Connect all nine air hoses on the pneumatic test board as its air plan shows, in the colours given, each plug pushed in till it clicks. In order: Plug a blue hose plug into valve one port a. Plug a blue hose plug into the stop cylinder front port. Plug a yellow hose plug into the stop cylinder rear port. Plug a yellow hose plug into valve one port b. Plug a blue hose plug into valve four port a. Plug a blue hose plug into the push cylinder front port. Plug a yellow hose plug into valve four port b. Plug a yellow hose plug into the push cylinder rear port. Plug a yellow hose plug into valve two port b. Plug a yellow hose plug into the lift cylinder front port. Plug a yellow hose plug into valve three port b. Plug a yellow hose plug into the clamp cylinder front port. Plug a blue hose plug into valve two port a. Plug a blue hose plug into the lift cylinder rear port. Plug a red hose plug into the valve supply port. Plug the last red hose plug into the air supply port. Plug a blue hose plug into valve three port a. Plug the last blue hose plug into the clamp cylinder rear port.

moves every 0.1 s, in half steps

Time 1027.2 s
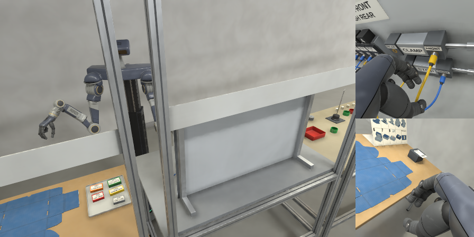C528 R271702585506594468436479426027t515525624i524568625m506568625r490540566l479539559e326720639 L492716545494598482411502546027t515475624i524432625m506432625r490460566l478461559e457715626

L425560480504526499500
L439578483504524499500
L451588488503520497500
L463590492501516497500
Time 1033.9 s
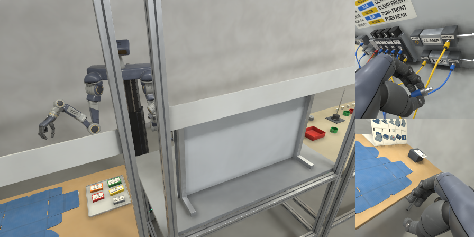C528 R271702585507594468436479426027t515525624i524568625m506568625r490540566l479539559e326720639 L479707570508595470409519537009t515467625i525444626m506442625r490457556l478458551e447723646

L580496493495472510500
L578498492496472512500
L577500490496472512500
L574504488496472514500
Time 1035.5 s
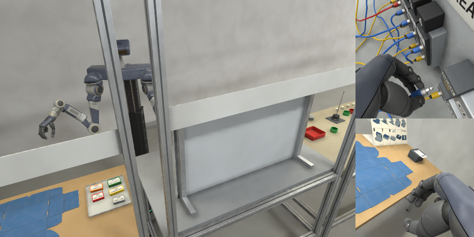C528 R271702585506594468436479426027t515525624i524568625m506568625r490540566l479539559e326720639 L532721548493590457411475462009t515467625i525444626m506442625r490457556l478458551e467705614

hold
L499498503499500498500i495518492
hold
hold
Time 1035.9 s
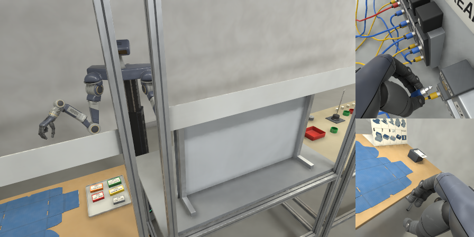C528 R271702585506594468436479426027t515525624i524568625m506568625r490540566l479539559e326720639 L532721548494590457411476462009t515467625i522443626m505443625r490457556l478458551e466705614

hold
hold
L499492492503500501500t504473489i499518492m500508496
L502488480505500502500
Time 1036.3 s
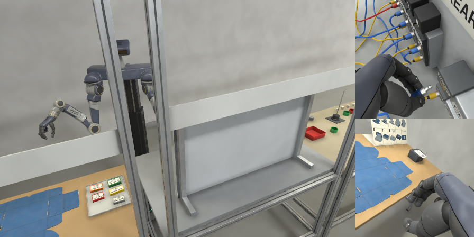C528 R271702585506594468436479426027t515525624i524568625m506568625r490540566l479539559e326720639 L532720546493591458411476462009t516467625i521443626m505444625r490457556l478458551e467704613

L503490478
L504496482
L505498485
L505498490t503473490
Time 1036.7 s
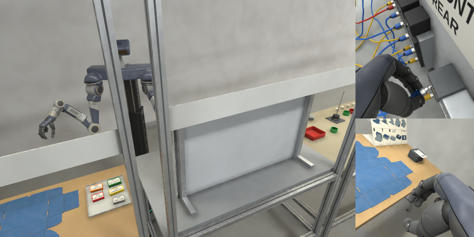C528 R271702585507594468436479426027t515525624i524568625m506568625r490540566l479539559e326720639 L533720542492591460411476462009t514467625i521443626m505443625r490457556l478458551e469700610

hold
hold
hold
hold
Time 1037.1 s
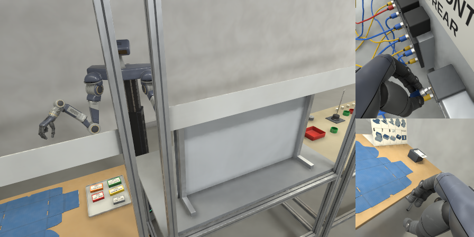C528 R271702585507594468436479426027t515525624i524568625m506568625r490540566l479539559e326720639 L533720542493591460411476462009t513467625i520443626m505443625r490457556l478458551e469699609

hold
L497496503
L493498511
L495502510500502500500
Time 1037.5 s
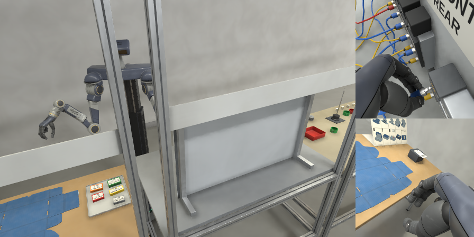C528 R271702585506594468436479426027t515525624i524568625m506568625r490540566l479539559e326720639 L533720543493591459411476462009t514467625i521443626m505443625r490457556l478458551e468700610

L499504504
L502500499
L501498497
L502498495
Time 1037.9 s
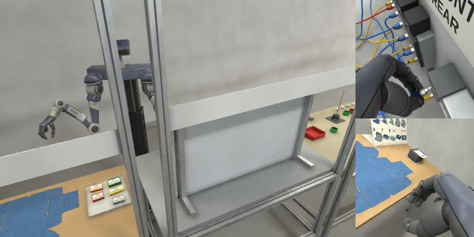C528 R271702585506594468436479426027t515525624i524568625m506568625r490540566l479539559e326720639 L533720542492591459411476463009t514467625i521443626m505443625r490457556l478458551e468700610

hold
L500498500
L500498500
hold
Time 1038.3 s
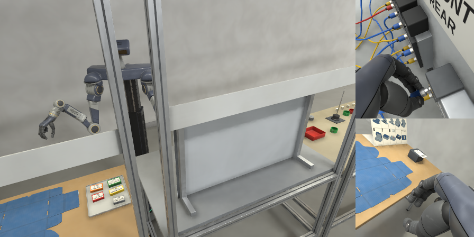C528 R271702585506594468436479426027t515525624i524568625m506568625r490540566l479539559e326720639 L533720541492591459411476463009t513467625i521444625m505443625r490457556l478458551e469699610

Lt504473490
hold
hold
L501496502
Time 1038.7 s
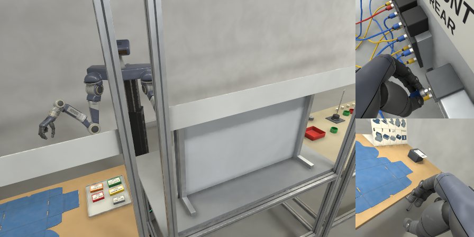C528 R271702585506594468436479426027t515525624i524568625m506568625r490540566l479539559e326720639 L533720541492591459411476463009t512467625i521444625m505443625r490457556l478458551e469699610

L502492499
L502490499
L500488500
L500488500
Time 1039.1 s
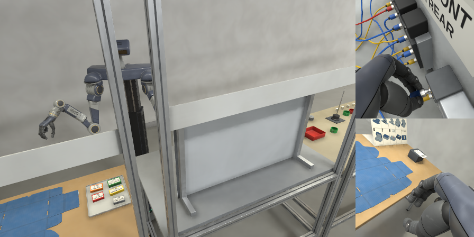C528 R271702585506594468436479426027t515525624i524568625m506568625r490540566l479539559e326720639 L534719541492591460411476462009t512467625i520444625m505443625r490457556l478458551e469699609

L501488497
L503492490
L505494483
L503496484
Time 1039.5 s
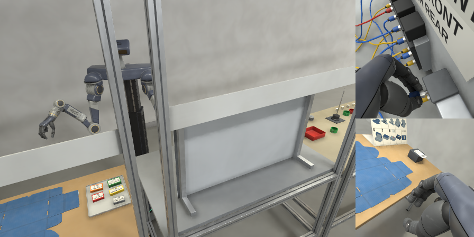C528 R271702585506594468436479426027t515525624i524568625m506568625r490540566l479539559e326720639 L534718540492591460411476462007t510466624i520446625m505442626r490457556l478458551e470697608

Lt508474490i500515494m500511495
hold
hold
L499498492t510474490i498511495
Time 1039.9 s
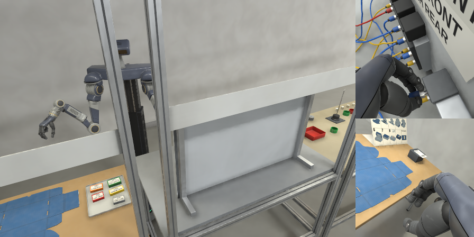C528 R271702585507594468436479426027t515525624i524568625m506568625r490540566l479539559e326720639 L535718540492591460411476462006t510467624i524448625m505442626r490457556l478458551e470696607

L497496492
hold
hold
L499498498t508480493i497508496m500509496
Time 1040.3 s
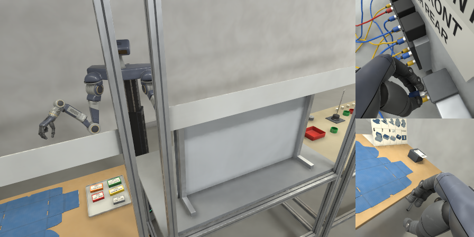C528 R271702585507594468436479426027t515525624i524568625m506568625r490540566l479539559e326720639 L534718540492591460411476462006t511466624i524448625m506442626r490457556l478458551e470696607

L499498504t503493499i499503499m500503499
L496502512496500499500t500501500i500499500m500499500
L490508519495498498500t499502500i501498500m500498500
L487512524495498498500t499503500i500497500m500497500
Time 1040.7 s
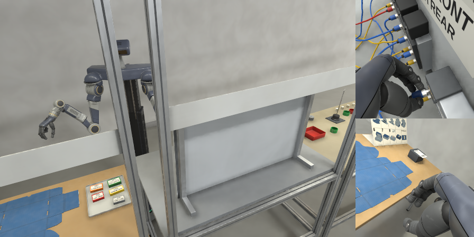C528 R271702584506594468436479426027t515525624i524568625m506568625r490540566l479539559e326720639 L533719542494590457411476462011t511469625i524445625m506440626r490457556l478458551e468700610

L487510524496498499500t499504500i500496500m500496500
L491506516497500499500t502507499i500489500m500493499r500502503l500502504
Lt503504499i500488499m500495499r500503504l500501503
Lt503502500i499491500r500502506l501502506
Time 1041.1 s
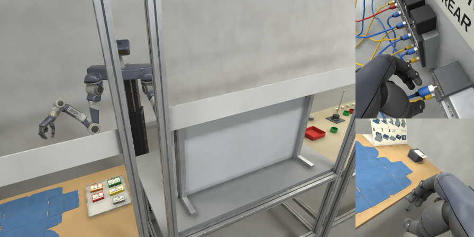C528 R271702585506594468436479426027t515525624i524568625m506568625r490540566l479539559e326720639 L532720544495589456411476462026t513474624i524434625m506434625r490459559l478460554e466703613

Lt502499500i499497500l501501504
Li500501501l500500503
Lt501494500m501504500r500500504l500500503
Li500504500
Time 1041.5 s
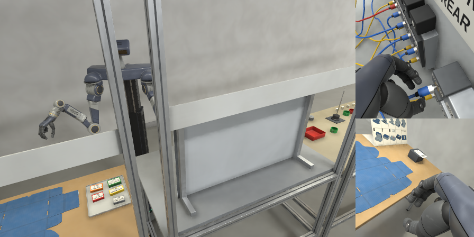C528 R271702585506594468436479426027t515525624i524568625m506568625r490540566l479539559e326720639 L532720544495589456411476462022t514471624i524433625m506435625r490460564l478460558e466703612

Lt501495500i500505500m500505500
L499498503t500495500i500505500m500505500
Lt500501500i500504500m500505500
Lt500501500i500505500m500505500
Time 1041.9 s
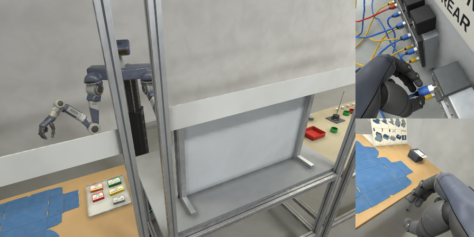C528 R271702585506594468436479426027t515525624i524568625m506568625r490540566l479539559e326720639 L532720544495589456411476462014t515469625i524439625m506441625r490460566l479461559e466703613

Li500505500m500505500
Li500505500m500505500
Lm500505500
Lt500498500i500501500m500501500
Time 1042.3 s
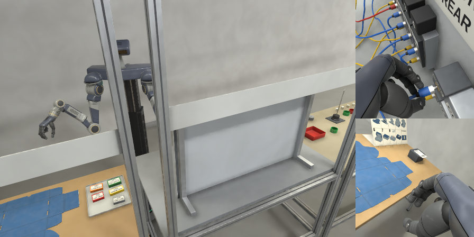C528 R271702585506594468436479426027t515525624i524568625m506568625r490540566l479539559e326720639 L532720544495589456411476462011t515470625i524443626m506446626r490460566l479461559e466703613

Lt501485496i498507498m499505497r500500499l500500499
Lt503473490i497513495m499511494r500500497l500500497
Lt504466485i496517493m499515491l501500497
Lr500500497
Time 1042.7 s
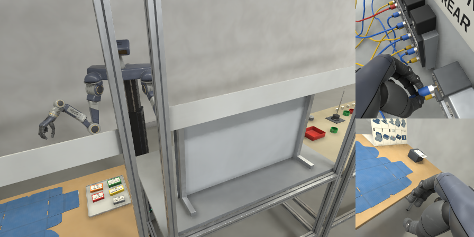C528 R271702585506594468436479426027t515525624i524568625m506568625r490540566l479539559e326720639 L532720544495589456410476462006t513466624i523443626m503448625r490460563l479461557e466703613

Lt504475490i498513494m500511494r500500497l501499498
Lt505476491i499513495l501499498
Lt506474489i499514494m503511494r500500497l500500498
Lt506471487i497516493m500513492r500500497l500500498
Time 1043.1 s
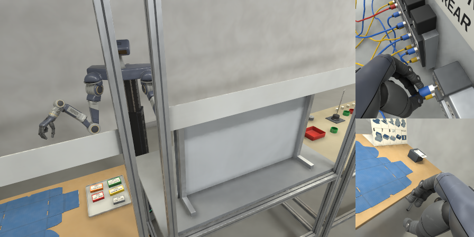C528 R271702585507594468436479426027t515525624i524568625m506568625r490540566l479539559e326720639 L532720544495589456411476462004t513465624i524444625m506448625r490460560l479460555e466703613

Lt504478492i497513495m499510495l500500498
L501496497t504474490i496514495m498511494r500499497l500499498
L502494493t505471488i496516494m498513493l500499498
L502494489t506468486i496517493m499515492
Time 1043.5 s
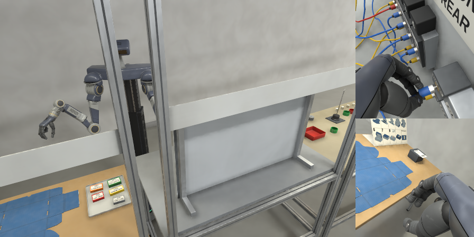C528 R271702585507594468436479426027t515525624i524568625m506568625r490540566l479539559e326720639 L532720544495590456411476462004t512465624i523444626m506448625r490459557l479459552e467703612

L507496483i497518492r499499499l500499499
L511498477
L511498473r500498499
L510500473
